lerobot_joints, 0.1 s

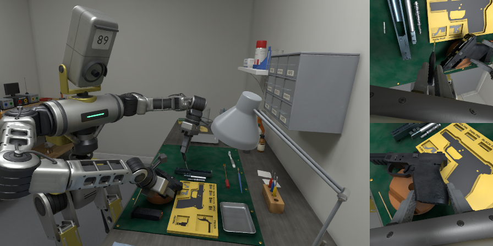R joints 85 29 -104 104 -79 33 -27, 396 63 934, -2 71 -71, 100 3 0, 57. L joints 79 71 -70 116 -73 92 54, 360 252 1028, -10 -30 -95, 15 -95 28, 13. Torso joints 435. Base. Camera 842 -518 1401, -51 82 -27, 84 54 4
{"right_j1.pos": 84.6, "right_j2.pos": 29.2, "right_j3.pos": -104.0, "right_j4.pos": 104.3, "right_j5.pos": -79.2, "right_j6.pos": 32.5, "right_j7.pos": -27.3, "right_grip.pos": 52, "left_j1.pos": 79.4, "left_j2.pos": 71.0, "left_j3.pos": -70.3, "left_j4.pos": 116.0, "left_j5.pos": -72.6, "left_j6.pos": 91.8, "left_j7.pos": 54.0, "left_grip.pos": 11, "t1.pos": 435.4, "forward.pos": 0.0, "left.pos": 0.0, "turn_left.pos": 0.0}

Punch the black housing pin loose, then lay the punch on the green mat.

{"right_j1.pos": 84.7, "right_j2.pos": 29.2, "right_j3.pos": -104.1, "right_j4.pos": 104.4, "right_j5.pos": -79.5, "right_j6.pos": 32.4, "right_j7.pos": -27.1, "right_grip.pos": 43, "left_j1.pos": 73.2, "left_j2.pos": 90.1, "left_j3.pos": -69.8, "left_j4.pos": 127.3, "left_j5.pos": -75.2, "left_j6.pos": 77.4, "left_j7.pos": 32.3, "left_grip.pos": 0, "t1.pos": 435.4, "forward.pos": -0.1, "left.pos": 0.1, "turn_left.pos": 0.0}
